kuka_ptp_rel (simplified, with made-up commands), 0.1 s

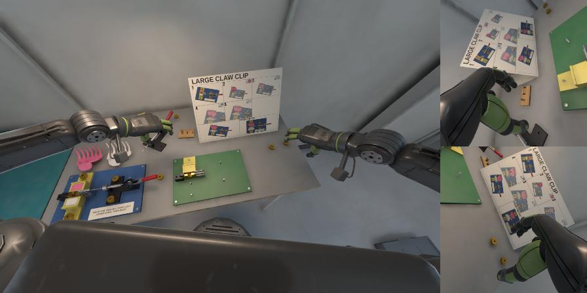R joints 54 83 -70 128 65 -33 -3, 418 -264 156, 30 -3 -95, 61 77 17, 78, tips 15 0 125, 24 93 126, 6 93 125, -10 40 66, -21 39 59. L joints 71 84 -87 127 67 -31 -5, 418 261 161, 30 4 -95, -61 78 -15, 66, tips 15 -6 124, 24 -87 125, 6 -87 125, -10 -40 66, -22 -39 59. Torso joints 454. Base. Head 5 56. Camera 89 -3 611, 56 5 -83, 9 -100 -1

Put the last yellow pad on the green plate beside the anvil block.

R: PTP_REL {A1 -0.05, A2 0.13, A3 -0.05, A4 -0.13, A5 0.29, A6 0.24, A7 -0.33}
R: GRIP(77.8)
L: PTP_REL {A1 0.04, A2 -0.14, A3 0.05, A4 0.10, A5 -0.31, A6 -0.20, A7 0.37}
L: GRIP(66.1)
SET_base({forward 8.0, left 21.1, turn_left 1.18})
